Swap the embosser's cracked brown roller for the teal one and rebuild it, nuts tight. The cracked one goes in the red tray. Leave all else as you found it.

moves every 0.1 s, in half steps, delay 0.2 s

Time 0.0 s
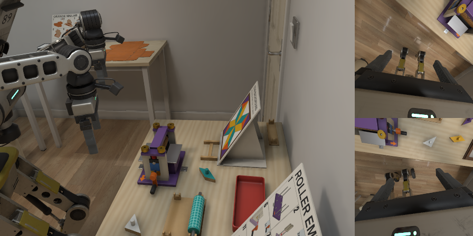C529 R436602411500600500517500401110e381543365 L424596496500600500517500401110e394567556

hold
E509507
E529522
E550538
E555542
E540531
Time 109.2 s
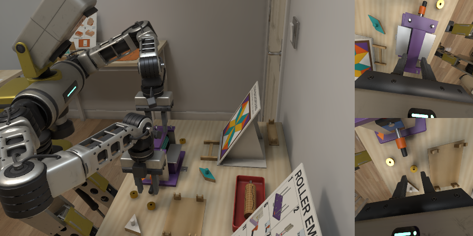C529 R466646406500600500598500481036e423585348 L473624456500600500402500519036e462563526

L502522600
L501540594
L503554584
L502570562
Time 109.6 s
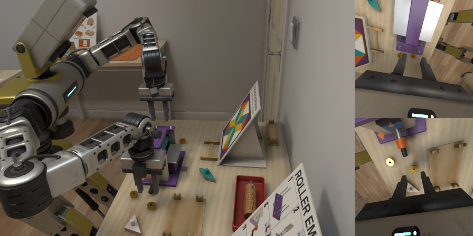C529 R466646406500600500598500481036e423585348 L473627476500600499402501519036e459563545

L500576538e498532528
L501562518e503522510
L500540508
L500520502
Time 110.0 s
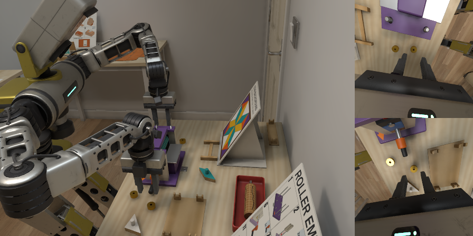C529 R466645406500600500598500481036e423585348 L473642488500600500402500519036e457570557

hold
hold
hold
R500516500 L500516500
R500534500 L500534500
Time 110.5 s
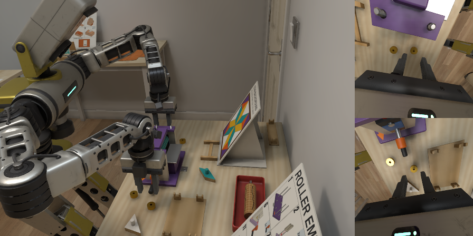C529 R466645406500600500598500481036e423585348 L473645489500600500402500519036e457572557

R500550500 L500550500
R500554500 L500554500
R500546500 L500546500
R500532500 L500534500
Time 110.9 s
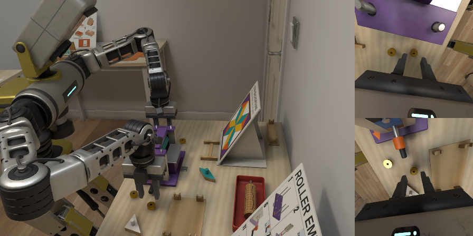C529 R466652406500600500598500481036e423587348 L473652489500600500402500519036e458576556

R500516498 L500518500
R500506500500500500464 L500504500500500500464
hold
R500500500
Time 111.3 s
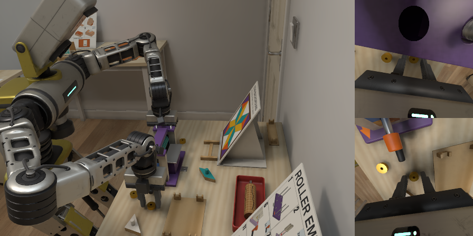C529 R466659406500600500598500481036e424590349 L473660489500600500402500519036e459580555

hold
R500496500 L500498500
R500484500 L500484500
R500468500500496500500 L500468500500496500500e494476504
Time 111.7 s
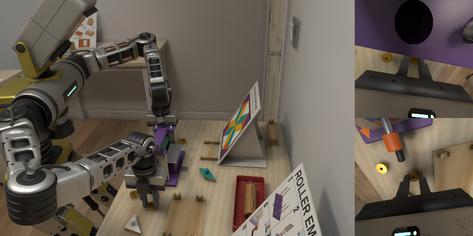C529 R466660406500600500598500481024e424590349 L473660489500600500402500519024e459580555

R500452500500476500500e496476498 L500460500500482500500e496482498
R500442500500450500500 L500458500500462500500e494476500
R500428502500422500500 L500446500500432500500e490464505
R502418504500402500500 L500432500500406500500e488460503
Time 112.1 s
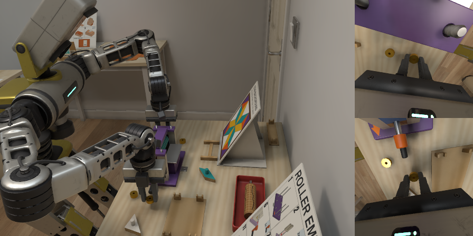C529 R466652406500600500600500493024e424588349 L473653489500600500400500510024e459577556

R505418514500394500500 L500424498500394502500e486454501
R510426525498390500500 L498424492500388502500e486450495
R514440541498390500500 L497430480500386500500e489452485
R519452555500390500500 L494440470500388500500e492454472
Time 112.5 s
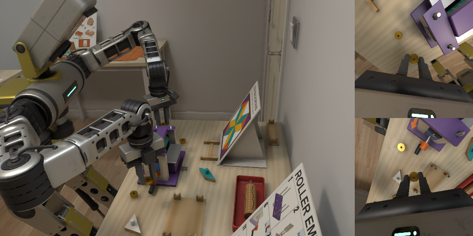C529 R467633409500600500572500570024e425580350 L473636488500600500425500434024e455565556

R526462567502390500500 L491450454500388500500e498454458
R528472576500392500500 L487460443500388500500e501456444
R526484575500396500500 L487474441500392500500e499458442
R522492567500404500500 L489486447500400500500e497466446
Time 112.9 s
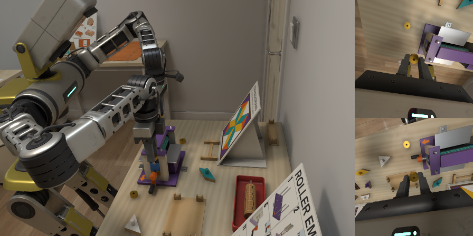C529 R472624423500600500498500600024e437576361 L471625479500600500499500400024e454555547

R515502543502430500500 L494500462498424500500e498480462
R507510522502456500500 L497508482498452500500
R504508508502478500500 L500506494500476500500
hold
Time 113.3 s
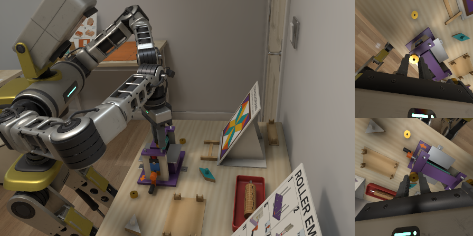C529 R475624433500600500449500586024e444575368 L470624471500600500551500414024e454551539

R500500500
hold
hold
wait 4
R500510498 L498512500
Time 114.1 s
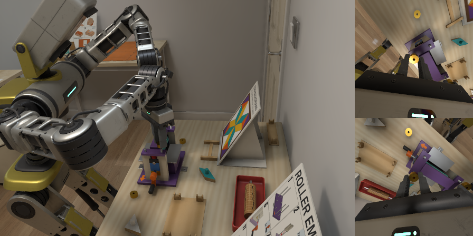C529 R476624433500600500444499583024e445576369 L470624470500600500556500417024e454550538

R498520500 L498522500
R498524500 L498524498
R500518500500500498500 L500518498
R500510500 L500510500
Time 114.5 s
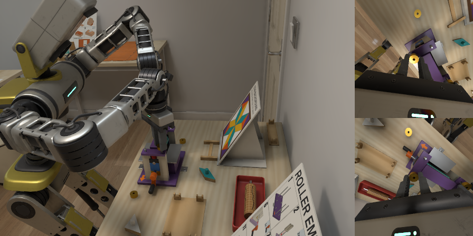C529 R475627433500600500444500583024e445577368 L469627470500600500557500418024e455551538

R500506500500508500500 L500504500498508500500
R500506500500550502500 L500504500498550500500
R500506500500594502500 L500504500500594500500e510522507
R500506500500614502500e498488500 L500504500500616500500
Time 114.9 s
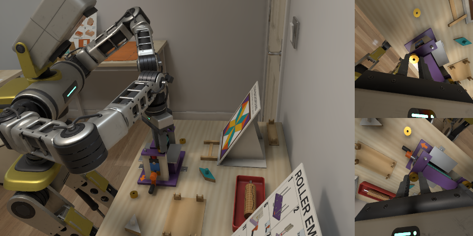C529 R476628433501600500450500586024e445578368 L469628470500600500551500414024e455552538

R500506498500620500500 L500504500500620500500
R500506498500620502500 L500504500500620500500
R500506498500620502500e498492502 L500504500500620500500e510526507
R500506498500620500500 L500504498500620500500
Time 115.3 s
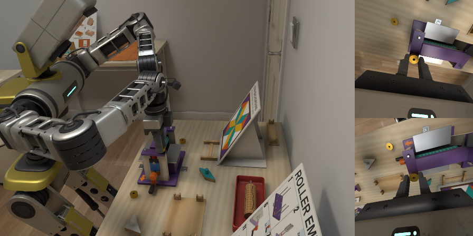C529 R476628433500600500541500591024e444576368 L469628470500600500459500409024e459559540

R500506498500620500500 L500504498500620500500e508524504
R500506498500620502500e498488502 L500504498500620502500
R500504498500620502500 L500504498500620500500
R500504498500620502500 L500504498500620500500e508524502
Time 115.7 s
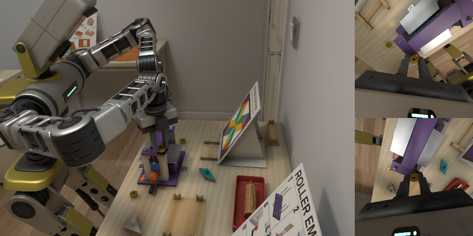C529 R476628434501600500593499536024e444575368 L469628470500600500407500464024e460563541

R500504498500620502500 L500504498500622502500
R500504498500620502500e498486504 L500504498500622500500e506520502
R500504498500620502500 L498504498500620500500
R500504498500622502500 L498504498500620502500e504516504
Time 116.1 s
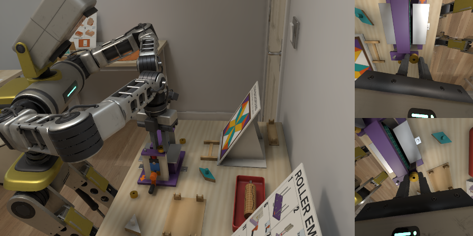C529 R476628434500600500581500441024e443571369 L469628470500600500420500560024e462569542

R500504498500622502500 L498504498500620502500
R500504498500620500500e496482504 L498504498500620502500
R500504498500612500500 L498504500500612502500
R500504498500570502500 L498504500500572500500
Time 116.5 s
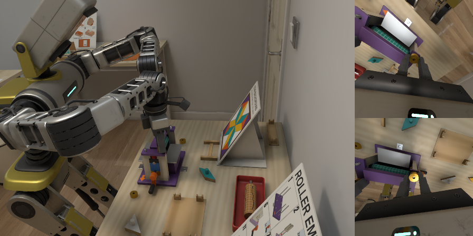C529 R476628433500600500515500401024e443569369 L470628470501600500484500599024e462571542

R498504498500526502500
L498504500500506502500
hold
hold
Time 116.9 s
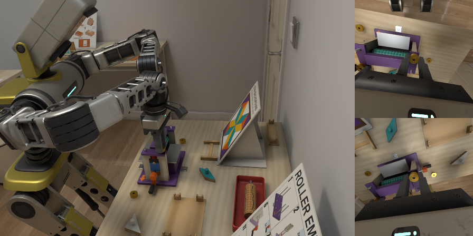C529 R476628433500600500473500404024e443567370 L470628470501600500527500596024e463574542

R500504500500476500515 L498504500500476500514e498492500
R500504500500448500510 L498504500500446500510
R500502500500416500500 L500502500500416502500
R500500498500394500500e502510498 L500500500500394502500e496484498
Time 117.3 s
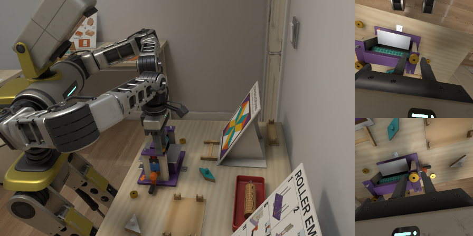C529 R476629433500600500486500401039e443567370 L469629470501600500515500599038e463573542

R500500500500384500500 L500500500500384500500
R498500500500382500500 L500500500500382500500
R500500500500382500500e504512498 L500498500500382500500e494478498
R500500500500380500500 L500500500500380500500
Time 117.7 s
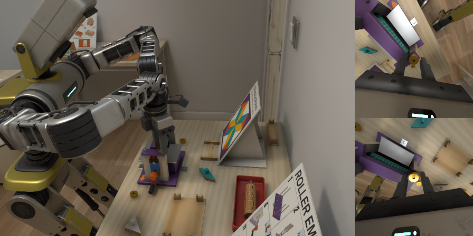C529 R475629433500600500560500420034e443570369 L469629470500600500440500580034e462571542

R500500500500380500500 L500500500500380500500
R500500500500382500500e502508500 L500500500500382502500e494480496
R502500500500382500500 L500498500500382500500
R500498500500382500500 L500500500500382500500
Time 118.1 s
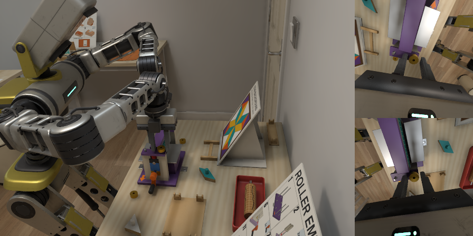C529 R475629433500600500600500497034e444573368 L469629470500600500400500503034e461567542

R500500500500382500500e502510500 L500500500500382500500e492476494
R500500500500382500500 L500500500500382500500
R500500500500380498500 L500498500500382500500e490472493
R500502500500380500500 L500500500500380502500
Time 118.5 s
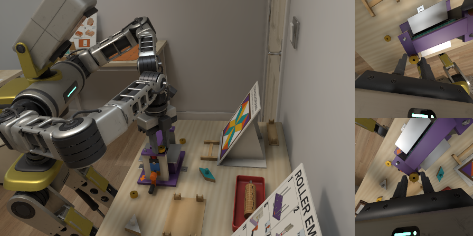C529 R476629433500600500566500575034e444575368 L469629470500600500434500425034e459562541

R500500500500382500500e502506500 L500500500500380500500e489474491
R500500500500386500500 L500500500500386500500
R500500500500406500500 L500500500500408500500e488474493
R500500500500432500466 L500500500500432500466
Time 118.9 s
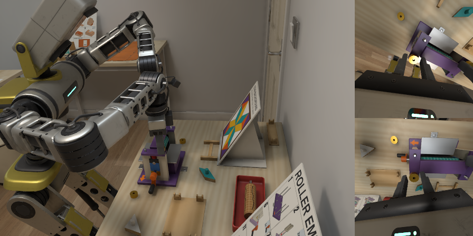C529 R475629433500600500472500596034e445578368 L469629470500600500528500404034e457555539

R500500500500464500500 L500500500500464500500
L500500500498488500500
hold
R500500500500508500500 L500500500500508500500
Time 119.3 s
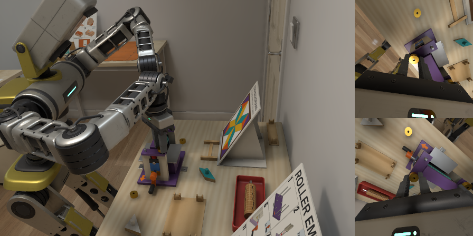C529 R475629433500600500444500583024e445579368 L469629470500600500557500418024e455552538

R500500500500550500500e498492498 L500500500500550500500
R500500500500594500500 L500500500500596500500
R500500500500614500500 L500500500500616500500
R500500500500618500500e496488500 L500500500500618500500e510526507
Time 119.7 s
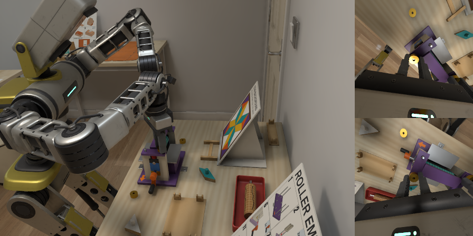C529 R475629433500600500466500594024e445578368 L469629470500600500534500406024e456553538

R500500498500618500500 L500500500500618500500
R500500498500618500500 L500500500500618500500e508522506
R500500498500620500500 L500500500500618500500
R500500498500620500500e498488502 L500500500500618500500
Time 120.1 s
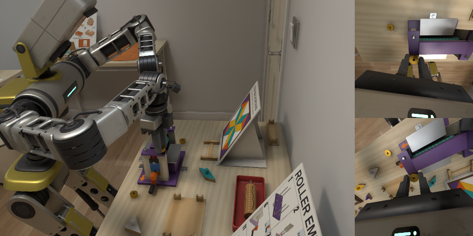C529 R475629434500600500551500586024e445576368 L469629470500600500448500414024e459560540

R500500498500618500500 L500500500500618500500
R500500498498618500500e496486502 L500500500500620500500e506518504
R500500498498620500500 L500500500500620500500
R500500498500620500500 L500500500500618500500
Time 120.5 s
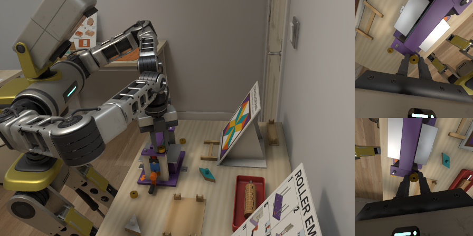C529 R476629434500600500599500514024e444574368 L469629470500600500401500486024e461565541

R500500498500618500500e496484500 L500500500500618500500e506518502
R498500498500618500500 L500498500500618500500
R498500498500620500500 L500498500500618500500e504516502
R498500498500620502500 L500498500500620500500
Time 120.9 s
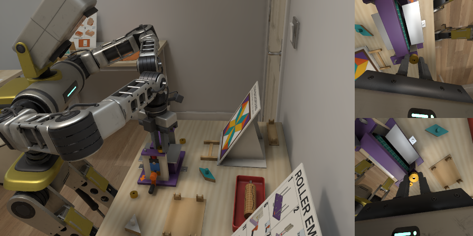C529 R476629434500600500573500432024e444571369 L469629470500600500427500568024e462569542

R498500498500618502500e496482504 L500498500500620500500e502514500
R498500498500610502500 L500498500500610500500
R498500498500570500500 L500498500500568500500
R498500500500522500515 L500498500500520500515
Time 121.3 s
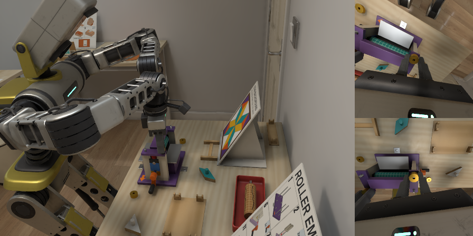C529 R476629433500600500493500400024e443568369 L469629470500600500507500600024e463573542

R498500500500478500510 L500498500500480500510
R498500500500448500500 L498500500500450500500
R500500500500418500500 L498502500500418500500e498486496
R500500500500394500500 L500502500500394502500
